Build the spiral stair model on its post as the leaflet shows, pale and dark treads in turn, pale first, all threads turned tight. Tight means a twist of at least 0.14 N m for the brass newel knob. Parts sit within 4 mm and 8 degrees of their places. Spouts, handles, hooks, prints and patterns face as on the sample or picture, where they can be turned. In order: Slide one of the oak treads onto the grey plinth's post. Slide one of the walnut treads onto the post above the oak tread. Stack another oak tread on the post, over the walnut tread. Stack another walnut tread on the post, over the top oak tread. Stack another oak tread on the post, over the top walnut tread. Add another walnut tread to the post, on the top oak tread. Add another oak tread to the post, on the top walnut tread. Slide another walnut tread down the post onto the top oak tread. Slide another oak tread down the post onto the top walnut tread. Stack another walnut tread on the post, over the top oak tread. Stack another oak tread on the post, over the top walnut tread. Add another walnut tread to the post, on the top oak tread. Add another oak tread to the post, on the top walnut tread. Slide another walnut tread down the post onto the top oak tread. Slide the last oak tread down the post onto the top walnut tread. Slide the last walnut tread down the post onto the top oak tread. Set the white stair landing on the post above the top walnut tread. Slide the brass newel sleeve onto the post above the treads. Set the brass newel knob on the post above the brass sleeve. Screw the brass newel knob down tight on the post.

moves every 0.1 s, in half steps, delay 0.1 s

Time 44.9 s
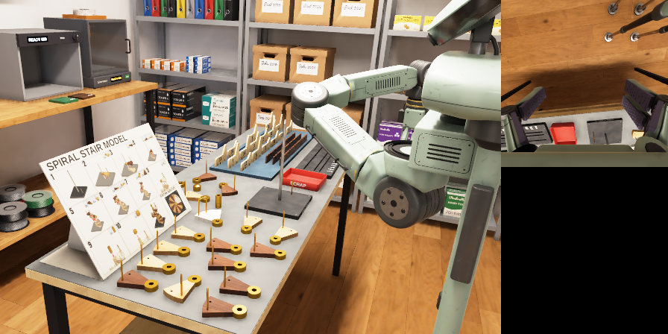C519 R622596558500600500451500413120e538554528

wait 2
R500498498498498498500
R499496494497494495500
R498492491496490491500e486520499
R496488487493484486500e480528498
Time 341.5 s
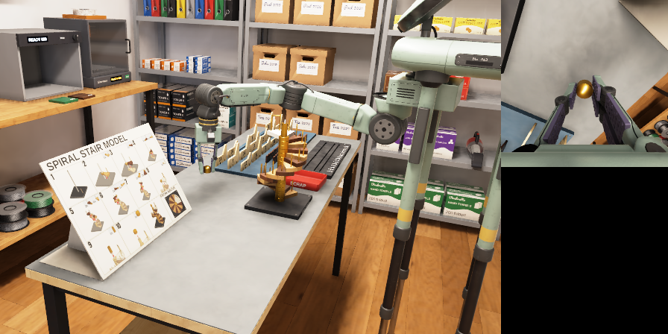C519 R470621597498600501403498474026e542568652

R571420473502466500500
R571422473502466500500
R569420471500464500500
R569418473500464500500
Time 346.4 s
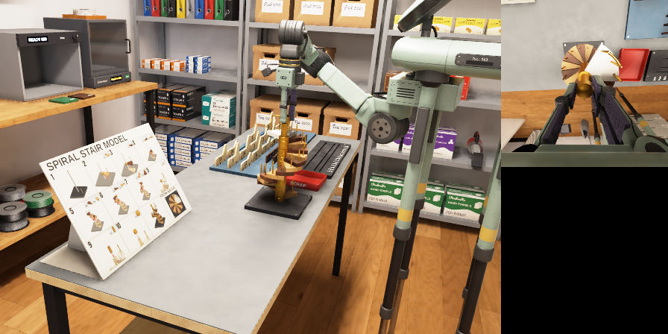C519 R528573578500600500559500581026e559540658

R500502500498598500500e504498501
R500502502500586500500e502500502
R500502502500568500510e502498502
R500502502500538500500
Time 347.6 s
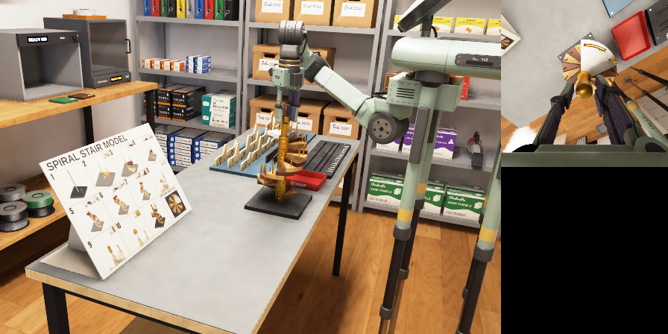C519 R528574578500600500569500573036e554548658

R500500500500392500500e489514496
R502500500500394500500e496506499
R500500500500392500500e502496500
R500500500500392500500e506492501
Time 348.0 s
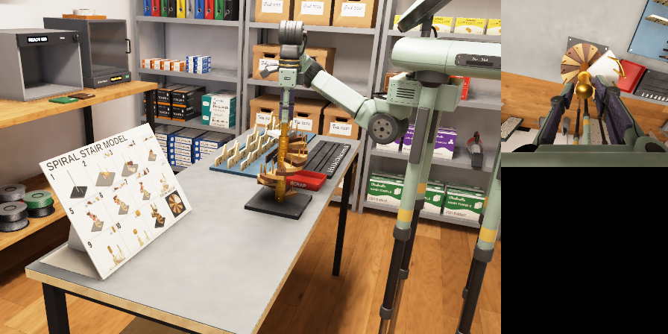C519 R528574578500600500496500600036e552549657

R500500500500392500500e498502500
R500500500500392500500e498502500
R500500500500394500500e502496500
R500500500500394500500e498504500
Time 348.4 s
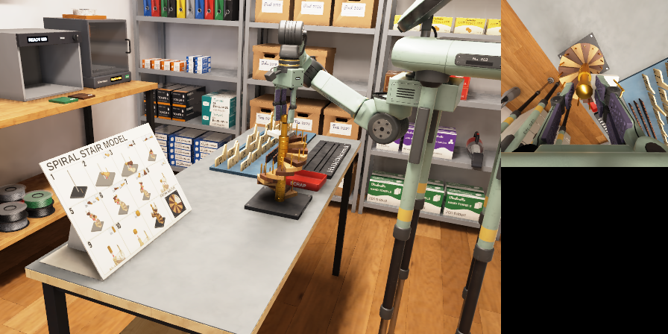C519 R528574578500600500425500567036e553549657

R500500500500392500500e498504500
R500500500500394500500e502498502
R500500500500394500500e504496503
R500500500500394500500e502500502
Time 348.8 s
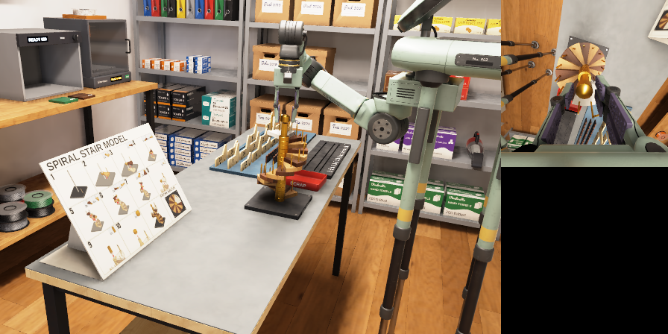C519 R528574578500600500400500493036e552549657

R500500500500390500500e500502500
R500500500500392500500e498502500
R500500500500392500500e500500500
R500500500500394500500e504494501
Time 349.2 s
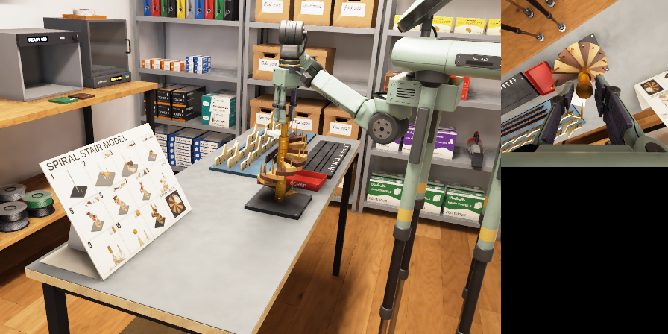C519 R528574578500600500437500422036e552549657

R500500500500394500500e500502500
R500500500500392500500e496504499
R500500500500392500500e502496500
R500500500500394500500e498502500
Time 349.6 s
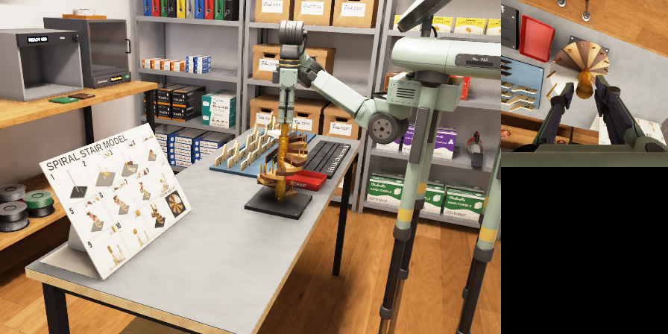C519 R528574578500600500511500401036e552549657

R500500500500394500500e496504497
R498500500500410500500
R500500500500430500500
R500500500500462500500
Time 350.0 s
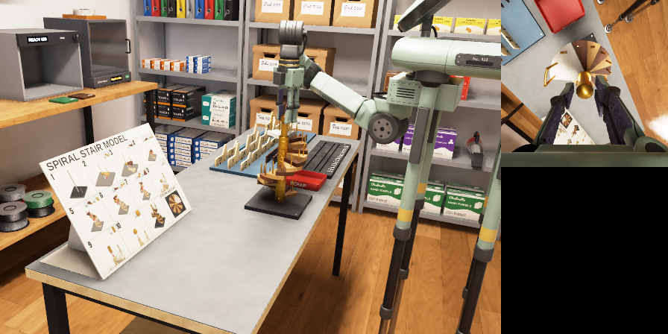C519 R528574578500600500571500430036e550553656

hold
R500500500500498500500
R500500500500500500464
hold
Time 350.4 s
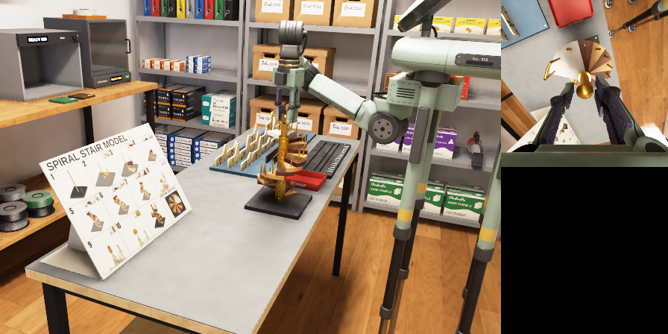C519 R528574578500600500575500434035e549553656

hold
hold
hold
hold
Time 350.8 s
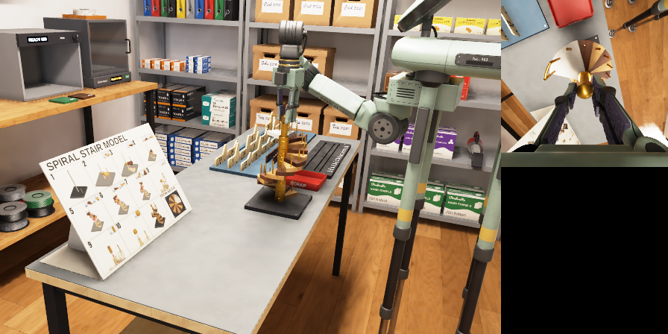C519 R528574578500600500575500433026e549553656

hold
hold
R500500500500526500500e513480505
R500500500500556500500
R500500500500580500500
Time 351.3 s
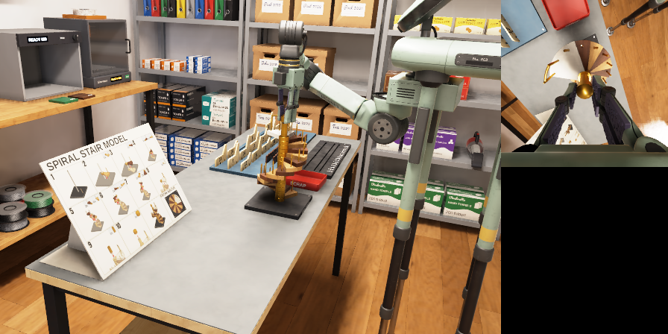C519 R528574578500600500560500420026e552550657

R500500500500598500500
R500500500500604500500
R500500500500606500500e522470502
R500500500500606500500e514482501
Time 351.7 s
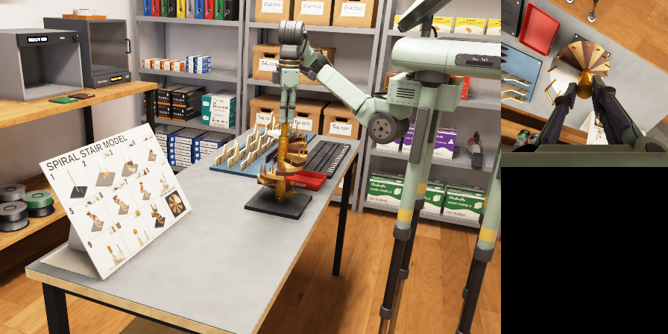C519 R528574578500600500488500401026e558542659

R500500500500604500500e508490500
R500500500500606500500e498500500
R500500500500606500500e494506499
R500500500500608500500e498502500
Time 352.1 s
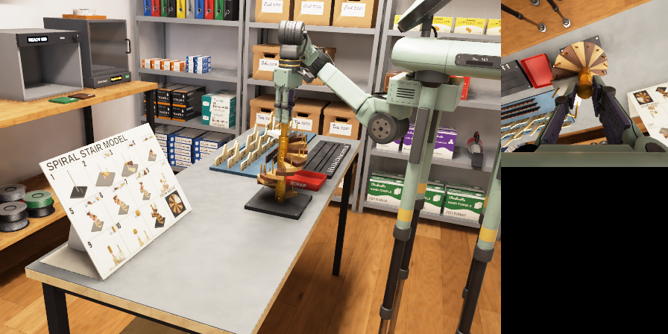C519 R529574578500600500422500438026e559541659

R498500500500608500500e500500500
R498500500500608500500e498502500
R498500500500606500500e504496501
R498500500500606500500e506494501
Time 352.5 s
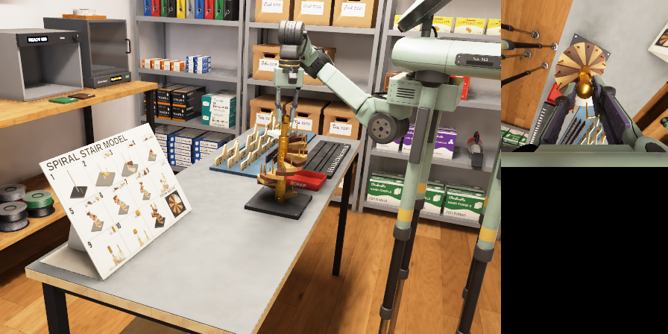C519 R529574578500600500401500513026e559540658

R498500500500606500500e500502502
R498500502500606500500e496506501
R500500502500604500500e500502502
R500500502500604500500e500500500
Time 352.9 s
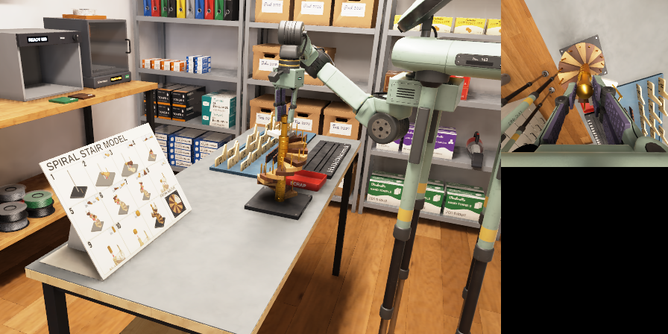C519 R529574578500600500440500580026e559541658

R500500502500604500500e496506499
R500500502500606500500e502498500
R500500502500608500500e506492501
R500500502500606500500e500500500
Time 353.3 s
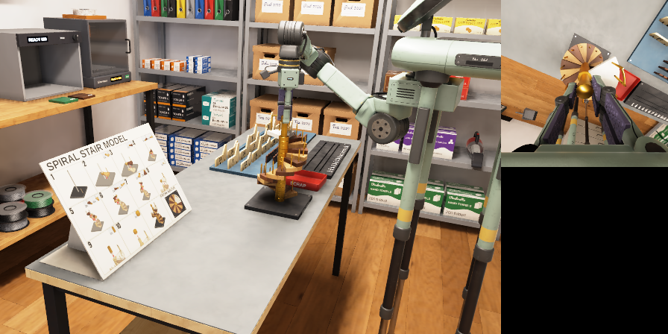C519 R528574578500600500515500599026e559540659

R500500502500604500500e496506499
R500500502500604500500e500502500
R500500502500604500500e500500500
R500500502500588500500
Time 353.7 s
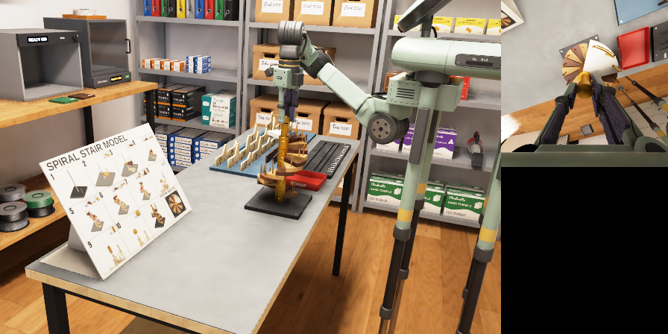C519 R528574578500600500580500560026e559541659

R500500502500566500510e508488500
R500500502502538500500
hold
R500500500500502500500
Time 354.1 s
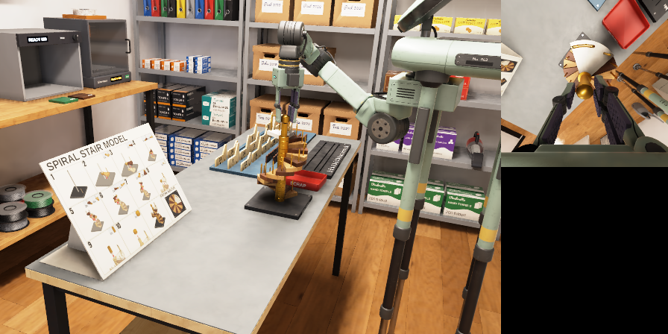C519 R528574578500600500595500531036e560539659

R500500500500496500500
R500500500500472500500e485520501
R500500500500446500500
R500502500500420500500
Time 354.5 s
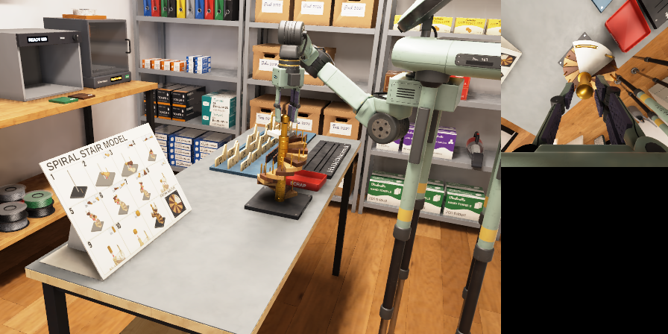C519 R528574578500600500587500549036e558542659

R500500498500400500500e463550493
R500500498500394500500e473536493
R500500500500392500500e489516496
R502500500500394500500e498502498
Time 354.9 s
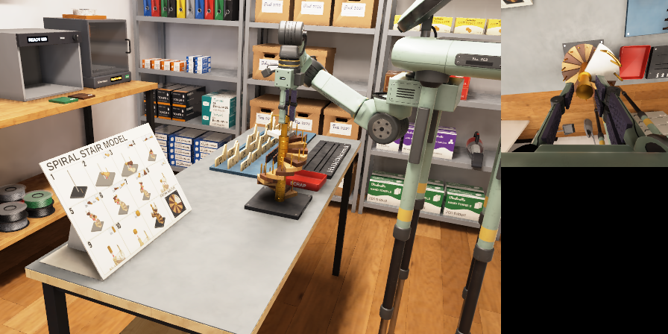C519 R528574578500600500538500593036e553549657

R500500500500392500500e498500498
R500500500500394500500e498500498
R500500500500394500500e500498500
R500500500500394500500e504492501
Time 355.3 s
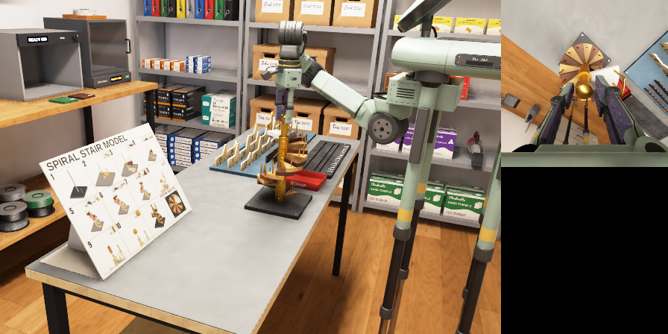C519 R528574578500600500451500587036e552549657

R500500500500392500500e500500500
R500500500500392500500e498506500
R500500500500392500500e502498500
R500498500500392500500e505492503
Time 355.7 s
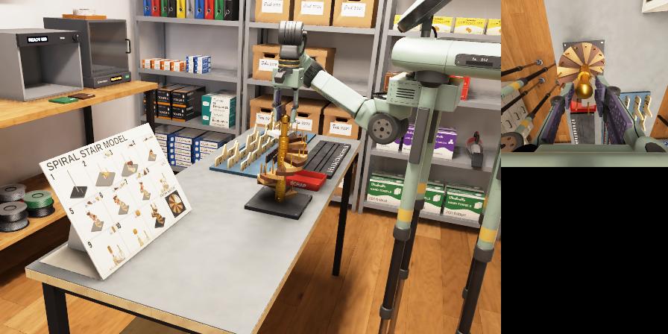C519 R528574578500600500403500524036e552549657

R500498500500394500500e498502500
R500500500500392500500e498504500
R500502500500392500500e502500502
R500500500500392500500e498504500
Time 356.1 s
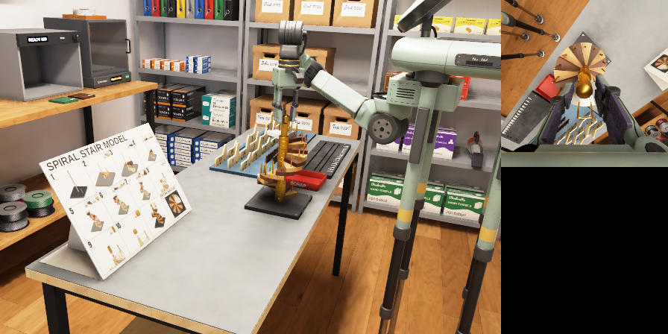C519 R528574578500600500415500448036e552549657

R500498500500392500500e498502500
R500500500500394500500e504496503
R500500500500392500500e504496503
R500500500500392500500e500500500
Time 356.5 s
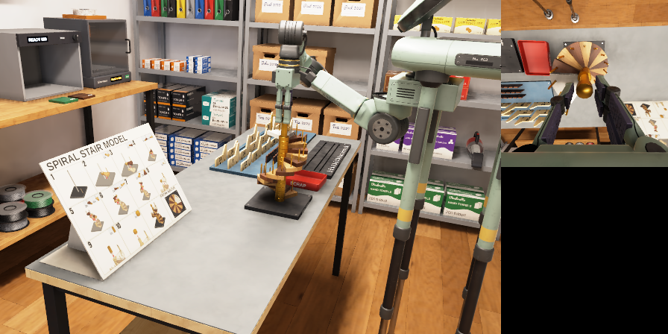C519 R528574578500600500479500402036e553549657

R500500500500394500500e500500500
R500500500500392500500e500500500
R500500500500396500500e500500500
R500500500500410500500
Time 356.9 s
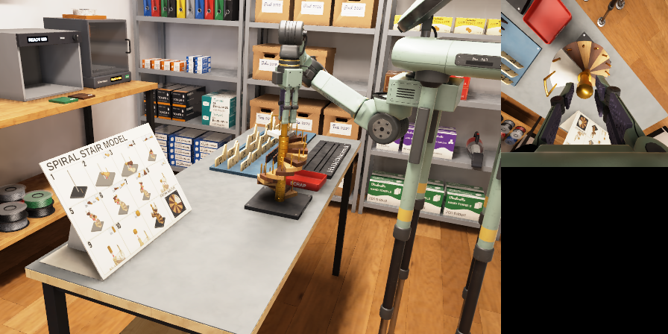C519 R528574578500600500555500417036e552549657

R500500500500432500500
R500500500500462500500e491514496
R500500500500486500500
R500500500500498500500
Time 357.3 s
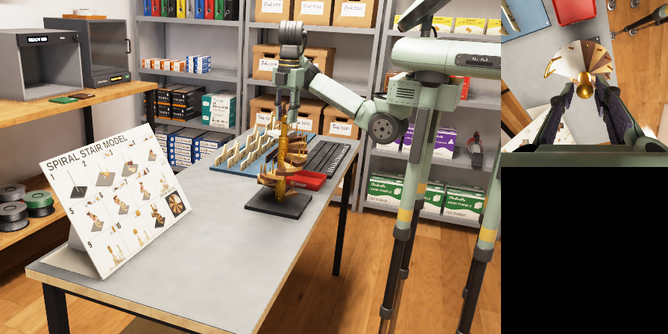C519 R528574578500600500579500439036e550552656

R500500500500500500464
hold
R500500500
hold
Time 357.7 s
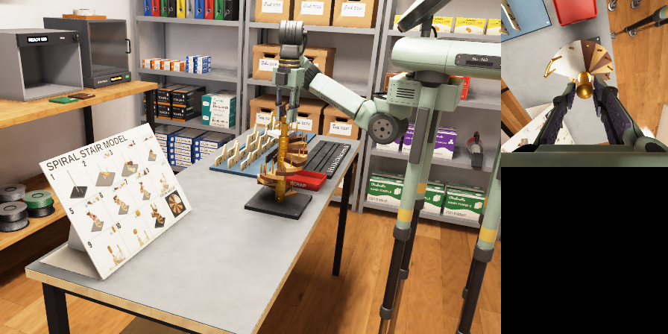C519 R528574578500600500579500439027e550552656

hold
hold
hold
hold
R500500500500528500500
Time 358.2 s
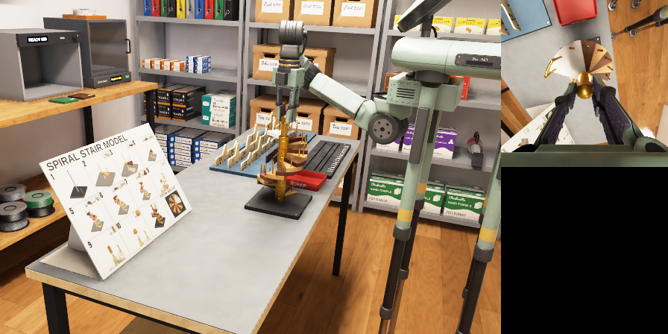C519 R528574578500600500579500439026e550552656

R500500500500558500500
R500500500500582500500
R500500500500598500500e537450509
R500500500500604500500
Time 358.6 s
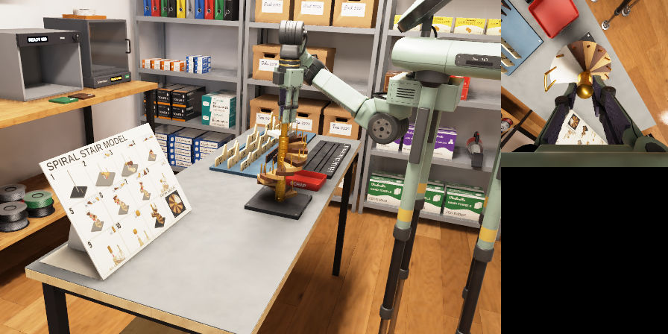C519 R528574578500600500534500406026e556545658

R498500500500608500500e524470505
R498500500500608500500e506494501
R498500500500608500500e502500502
R498500500500608502500e502500502
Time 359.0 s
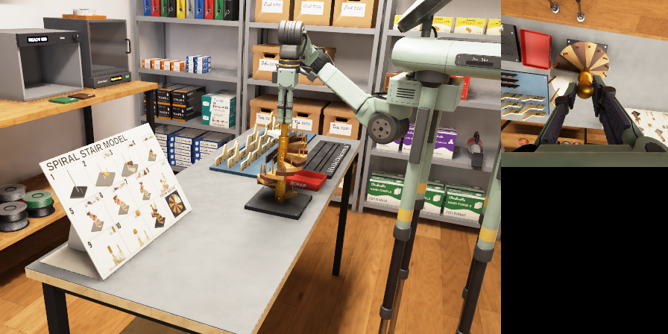C519 R529574578501600501465501406026e559541658

R498500500500608502500e498504502
R498500500500610502500e496506501
R498500500500608502500e500502502
R498500502500606502500e502500502
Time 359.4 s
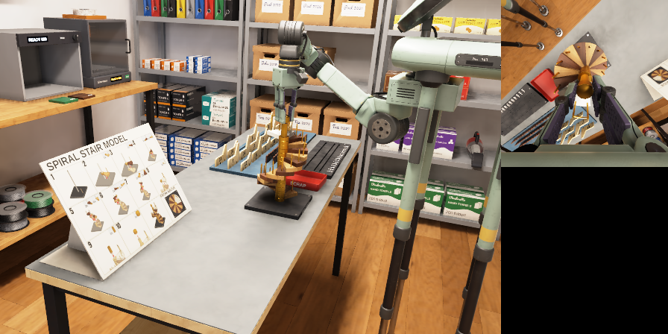C519 R529574578501600500405501470026e558541658

R498500502500606502500e498506502
R498500502500610502500e504496503
R498500502500610502500e508492502
R500500502500608502500e502500502
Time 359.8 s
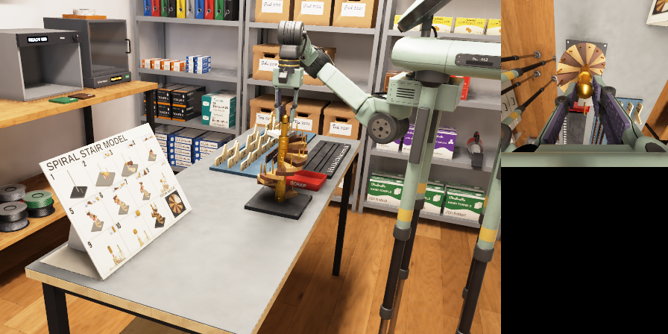C519 R528574578501600500413501549026e559540659

R500500502502606500500e496504499
R500500502502606500500e500500500
R500500502502608500500e502498500
R500500502502606500500e498502500
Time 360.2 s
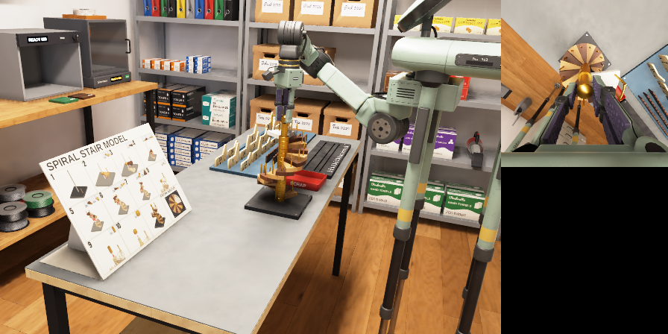C519 R528574578500600499474501596026e559541659

R500500502502608500500e496504499
R500500502502610500500e500498498
R500500502502606500500e500498498
R500500502502606500500e496504497
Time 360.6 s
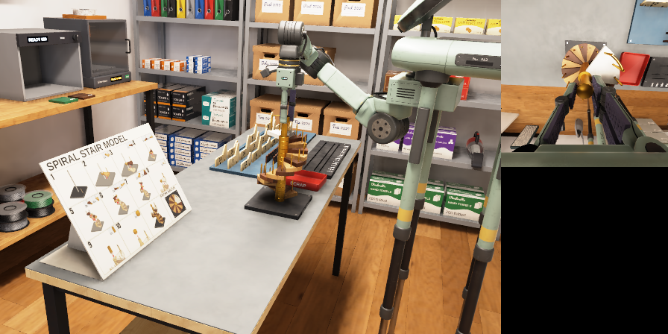C519 R528574578500600499551501586026e559541659

R500500502502606498500e504494499
R500500500500592498500e500496498
R500500500500570498510e502494498
R500500500500538498500
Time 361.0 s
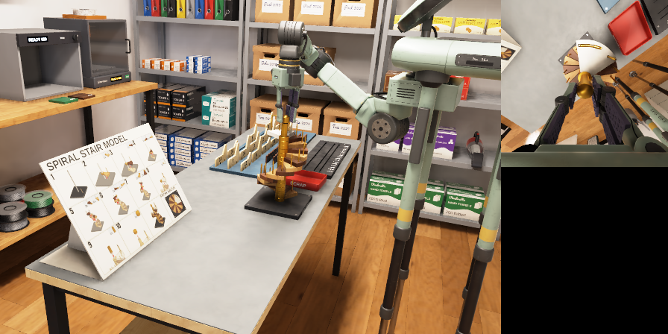C519 R528574578500600499593500536027e559540659

R500500500502514500500
hold
R500500500500494500500
R500500500500472500500
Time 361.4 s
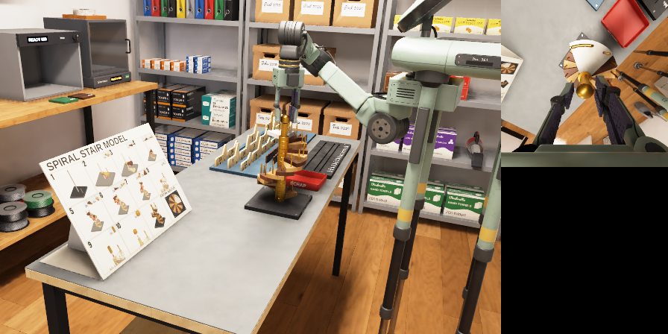C519 R528574578500600500595500531036e560539659

R500500500500446500500e476532499
R502500500500420498500
R500502500500400498500
R500502500500394500500e480528496
